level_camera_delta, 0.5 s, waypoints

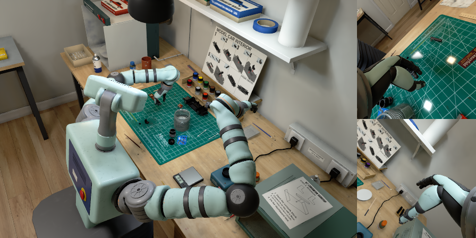R 266 706 825, 24 94 24, 73 -34 60, 81, tips 13 -10 103, 18 89 104, 3 90 105. L -63 1012 1307, 20 94 29, 83 -32 45, 15, tips 13 -25 105, 20 -53 105, 5 -53 105. Base. Camera 1889, 2 66 75, 100 -3 0

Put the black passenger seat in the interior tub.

R500500500500500500500t500500500i500500500 L486501501509540512500t500500499i500500500 B500500500
